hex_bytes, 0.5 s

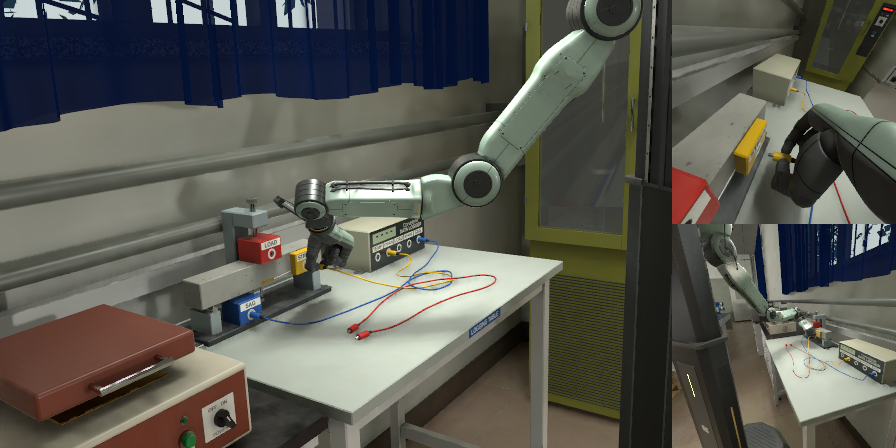R -64 448 1504, -28 92 25, 66 0 75, 2, tips 23 40 129, 25 67 131, 8 54 75, -13 52 67. Base. Camera 1387, -1 22 98, 100 6 0

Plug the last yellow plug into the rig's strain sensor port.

85C80B81A7F378C7FBFFF800800800800800800800800800800800800800800800
